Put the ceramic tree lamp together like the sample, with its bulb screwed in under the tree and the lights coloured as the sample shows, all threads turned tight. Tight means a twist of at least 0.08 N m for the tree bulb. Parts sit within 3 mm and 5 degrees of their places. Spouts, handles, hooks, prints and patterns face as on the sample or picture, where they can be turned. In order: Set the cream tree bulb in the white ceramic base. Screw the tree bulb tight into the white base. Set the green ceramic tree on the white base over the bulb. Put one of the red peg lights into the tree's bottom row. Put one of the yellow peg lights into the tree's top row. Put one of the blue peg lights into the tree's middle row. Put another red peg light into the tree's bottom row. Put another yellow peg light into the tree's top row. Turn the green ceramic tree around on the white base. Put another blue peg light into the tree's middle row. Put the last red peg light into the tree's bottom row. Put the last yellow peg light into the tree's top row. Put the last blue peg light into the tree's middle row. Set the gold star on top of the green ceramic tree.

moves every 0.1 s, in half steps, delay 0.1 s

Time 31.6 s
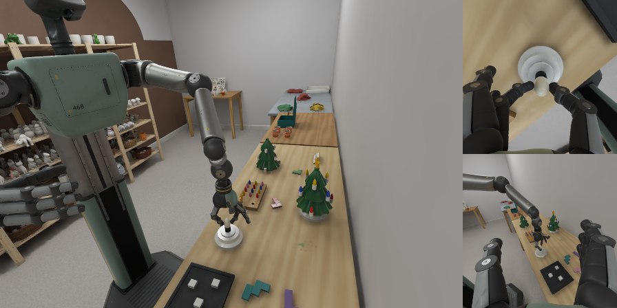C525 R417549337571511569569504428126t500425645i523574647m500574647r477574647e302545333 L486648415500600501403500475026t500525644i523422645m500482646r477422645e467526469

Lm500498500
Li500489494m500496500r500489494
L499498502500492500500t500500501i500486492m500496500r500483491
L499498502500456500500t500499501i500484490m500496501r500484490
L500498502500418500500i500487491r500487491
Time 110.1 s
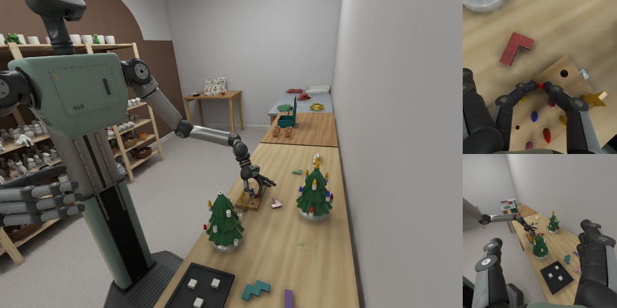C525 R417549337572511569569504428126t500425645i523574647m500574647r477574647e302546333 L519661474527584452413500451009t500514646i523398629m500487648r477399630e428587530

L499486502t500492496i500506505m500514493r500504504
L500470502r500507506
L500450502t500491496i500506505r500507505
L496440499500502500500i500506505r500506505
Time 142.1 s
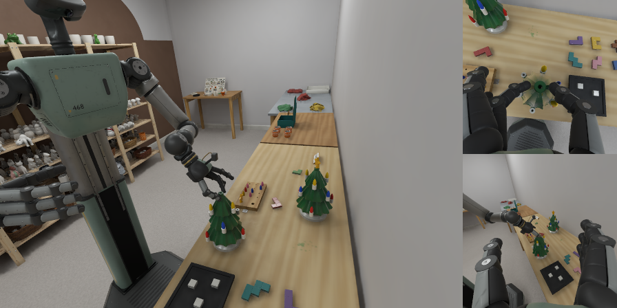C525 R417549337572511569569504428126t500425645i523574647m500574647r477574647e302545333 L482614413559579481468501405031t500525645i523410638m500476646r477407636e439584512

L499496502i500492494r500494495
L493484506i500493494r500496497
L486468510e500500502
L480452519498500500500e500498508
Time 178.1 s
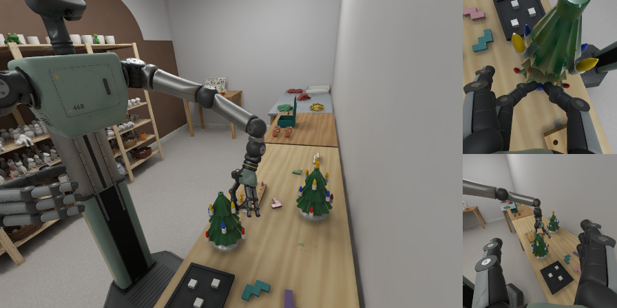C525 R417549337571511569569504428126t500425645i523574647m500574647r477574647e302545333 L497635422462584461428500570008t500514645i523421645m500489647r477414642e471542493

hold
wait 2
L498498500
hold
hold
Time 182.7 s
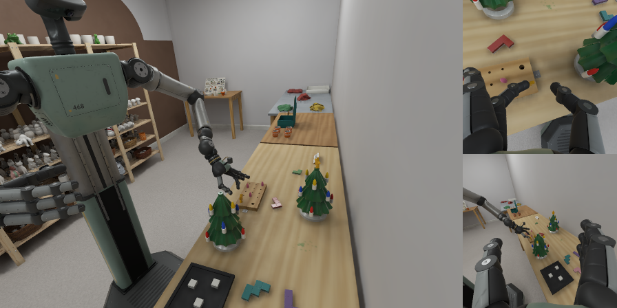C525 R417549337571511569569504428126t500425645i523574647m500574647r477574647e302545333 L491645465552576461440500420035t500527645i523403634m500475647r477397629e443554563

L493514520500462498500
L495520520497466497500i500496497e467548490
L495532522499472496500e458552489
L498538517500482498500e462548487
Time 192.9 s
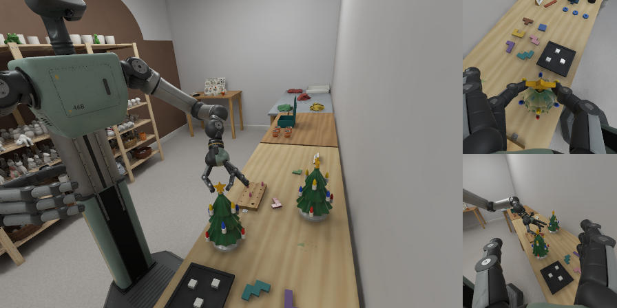C525 R417549337572511569569504428126t500425645i523574647m500574647r477574647e302545333 L482609414506572431400504497038t500529645i523402633m500473647r477401633e453566534

L499498504i500496497
L500496516500500502500r500498498
L499494531499500506500t500502500i500499499m500498500
L498486544499500506500t500505500m500495500e502478534
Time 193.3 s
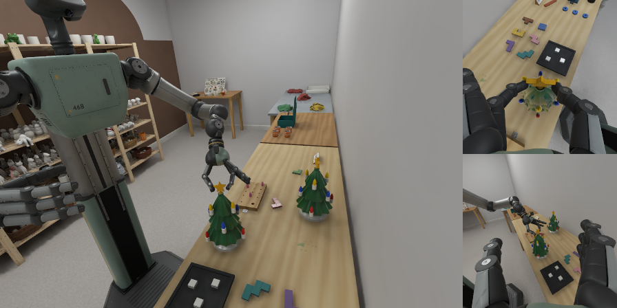C525 R417549337571511569569504428126t500425645i523574647m500574647r477574647e302545333 L482608417504572431400502497039t500529645i523398630m500473647r477399631e453565536

L498476550499500504500t500508500i500499499m500492500r500497498
L498458560t500511500i500497497m500489500
L498446566t500510500i500497497m500491500r500498498
L496444567r500499499
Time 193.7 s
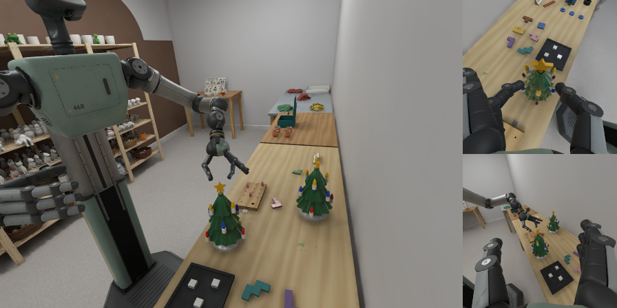C525 R417549337571511569569504428126t500425645i523574647m500574647r477574647e302545333 L482600429503572431400501496059t500539645i523399631m500462647r477397629e453558548

L496448559i500497497
L496462544
L498476527
L499488513
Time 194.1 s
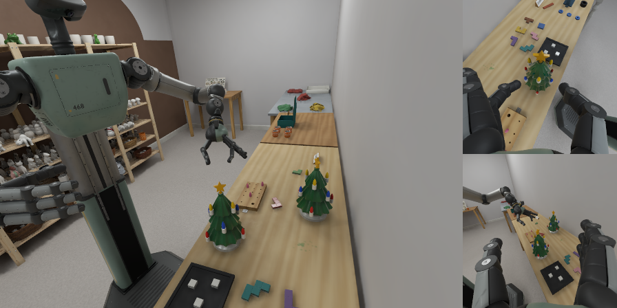C525 R417549337572511569569504428126t500425645i523574647m500574647r477574647e302545333 L481592439503572431400500496064t500542645i523400631m500460647r477397629e452550557

hold
hold
L499498502
hold
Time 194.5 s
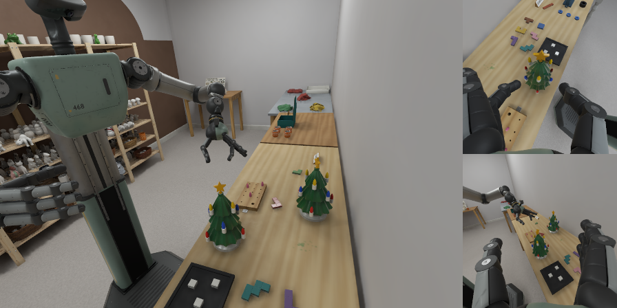C525 R417549337572511569569504428126t500425645i523574647m500574647r477574647e302545333 L482591439503572431400500496064t500542645i523400631m500460647r477397629e452550557

hold
hold
hold
hold
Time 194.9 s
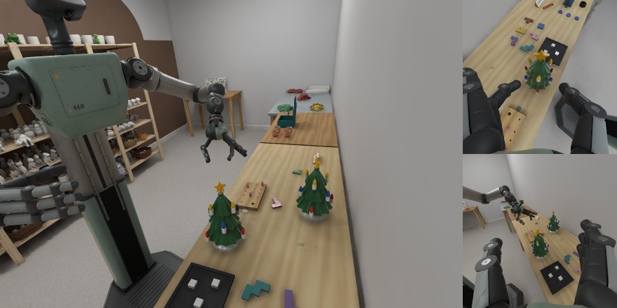C525 R417549337571511569569504428126t500425645i523574647m500574647r477574647e302545333 L482591439503572431400500496064t500542645i523400631m500460647r477397629e452550557

hold
hold
hold
hold
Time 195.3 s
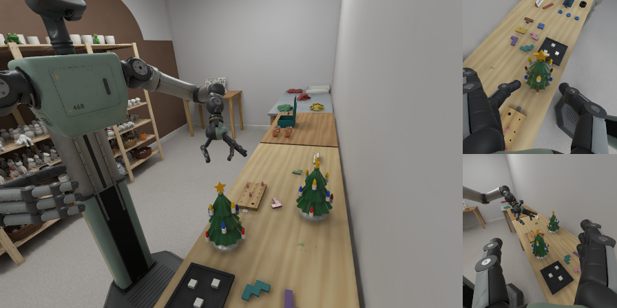C525 R417549337571512569569504428126t500425645i523574647m500574647r477574647e302545333 L482591439503572431400500496064t500542645i523400631m500460647r477397629e452550557

done
